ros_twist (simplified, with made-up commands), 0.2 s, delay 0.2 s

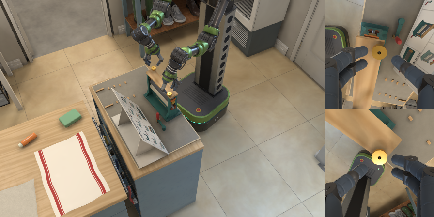R 625 118 1141, 0 0 -100, 57 -82 0, 37, tips 0 -28 145, 12 27 147, -12 26 147. L 705 344 1141, 0 0 -100, 100 -6 0, 37, tips 0 27 145, 12 -26 147, -12 -27 147. Base. Camera 1569 1249 2571, -41 -46 -79, -73 68 -2

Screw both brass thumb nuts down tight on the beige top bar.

right_twist: {linear: {x: 0.000, y: -0.005, z: 0.000}, angular: {x: 0.00, y: 0.00, z: 0.00}}
right_gripper: {position: 0.037}
right_thumb: {thumb_x: 0.000, thumb_y: 0.000, thumb_z: 0.000}
right_index: {index_x: 0.000, index_y: 0.000, index_z: 0.000}
right_middle: {middle_x: 0.000, middle_y: 0.000, middle_z: 0.000}
left_twist: {linear: {x: 0.001, y: -0.003, z: -0.001}, angular: {x: 0.00, y: 0.00, z: 0.00}}
left_gripper: {position: 0.037}
left_thumb: {thumb_x: 0.000, thumb_y: 0.000, thumb_z: 0.000}
left_index: {index_x: 0.000, index_y: 0.000, index_z: 0.000}
left_middle: {middle_x: 0.000, middle_y: 0.000, middle_z: 0.000}
cmd_vel: {linear: {x: 0.000, y: 0.000}, angular: {z: 0.00}}
